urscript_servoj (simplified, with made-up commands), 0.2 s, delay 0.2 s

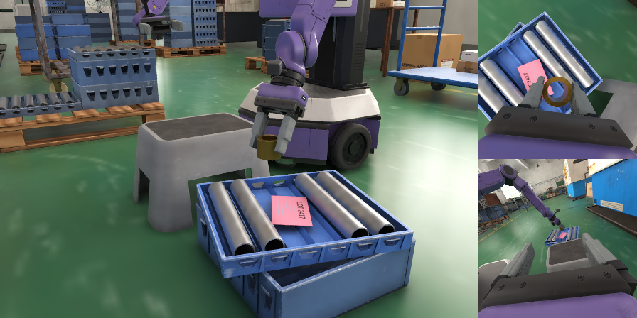R joints 103 45 40 89 54 -71 70, 518 -101 469, 0 100 -7, 100 -1 -8, 94. L joints 116 47 1 92 -140 -16 -56, 519 514 252, 45 21 -86, 43 -90 0, 50. Torso joints 249. Camera 928 1144 496, -45 -83 -34, -88 48 -1
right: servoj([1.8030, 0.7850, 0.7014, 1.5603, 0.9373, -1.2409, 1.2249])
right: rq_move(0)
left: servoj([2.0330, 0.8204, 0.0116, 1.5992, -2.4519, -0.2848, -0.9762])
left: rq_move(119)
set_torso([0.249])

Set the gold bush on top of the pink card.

right: servoj([1.8027, 0.7857, 0.7016, 1.5605, 0.9375, -1.2417, 1.2245])
left: servoj([1.8271, 0.9440, 0.1309, 1.4160, -2.5402, -0.2404, -0.9699])
left: rq_move(147)
